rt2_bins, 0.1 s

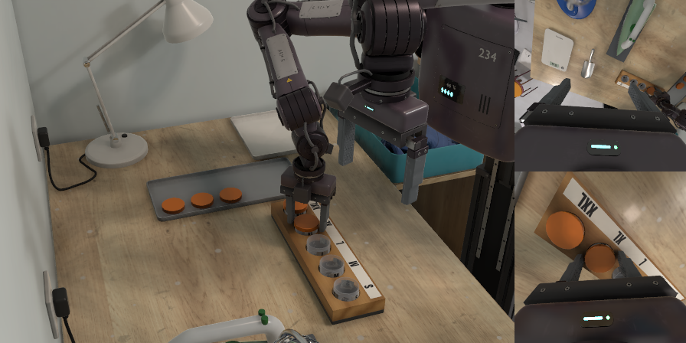R 335 -218 858, 0 0 -100, -49 87 0, 65. L 558 179 1269, 0 0 -100, 0 -100 0, 110. Base. Camera 1148 722 1774, -49 -68 -53, -81 59 -1

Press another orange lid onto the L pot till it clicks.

0 128 125 134 128 128 128 105 128 128 128 128 128 128 0 128 128 128
